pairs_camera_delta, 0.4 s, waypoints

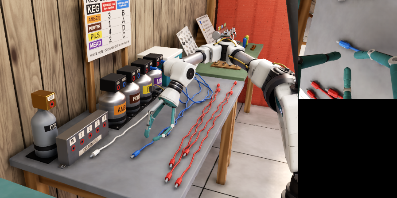R 4 143 1195, -47 87 -17, 52 42 74, 31, tips 0 -22 199, 19 11 200, -19 11 199. Base. Camera 643, 0 -93 -37

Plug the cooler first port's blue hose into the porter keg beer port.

position x=-41 y=+51 z=-3 rotation rx=+0.3 ry=+0.5 rz=+0.3 thumb thumb_x=+0 thumb_y=+1 thumb_z=+0 index index_x=+0 index_y=+0 index_z=+0 middle middle_x=+0 middle_y=+0 middle_z=+0 | base forward=+0 left=+0 turn_left=+0.0
